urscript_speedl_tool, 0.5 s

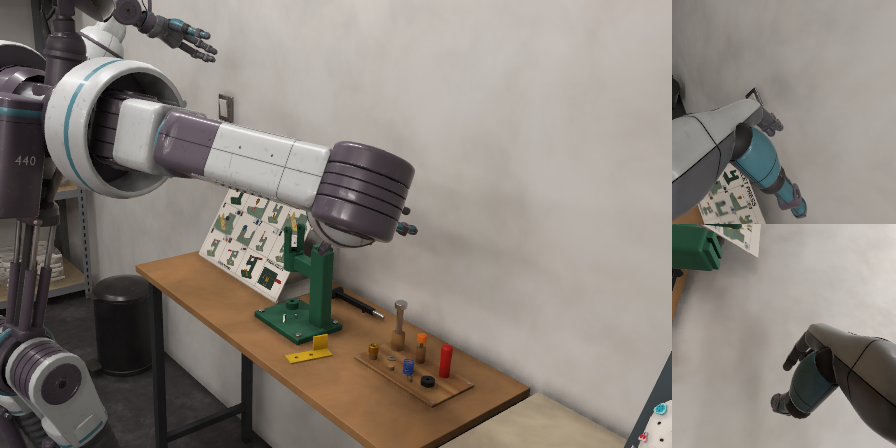R 181 494 1466, 87 41 27, -14 -33 94, 29, tips 21 24 153, 22 92 154, 9 54 93. L -365 193 2080, 96 27 -9, 4 -44 -90, 119, tips 21 14 152, 30 -130 154, 6 -130 154. Base. Camera 837, 2 33 94, 100 -5 0

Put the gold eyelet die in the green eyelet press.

speedl(in_tool([0.186, -0.079, 0.001, -0.05, 0.28, -0.33]), a=5) # right
rq_move(193) # right
set_thumb([0.000, 0.000, 0.000]) # right
set_index([0.000, 0.000, 0.000]) # right
set_middle([0.000, 0.000, 0.000]) # right
speedl(in_tool([0.000, 0.000, -0.001, 0.00, -0.01, -0.01]), a=5) # left
rq_move(0) # left
set_thumb([0.000, 0.000, 0.000]) # left
set_index([0.000, 0.000, 0.000]) # left
set_middle([0.000, 0.000, 0.000]) # left
set_base([0.000, 0.000, 0.000])
